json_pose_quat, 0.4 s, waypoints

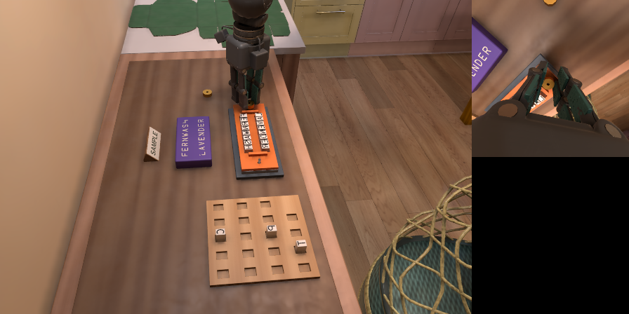R 719 -101 61, 1 0 -100, -71 -71 -1, 22. Camera 630 606 555, 11 -71 -70, -99 -16 1
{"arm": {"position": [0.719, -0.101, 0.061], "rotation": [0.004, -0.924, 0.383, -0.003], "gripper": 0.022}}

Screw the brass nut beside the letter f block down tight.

{"arm": {"position": [0.709, -0.105, 0.059], "rotation": [0.003, -0.690, 0.724, -0.004], "gripper": 0.012}}
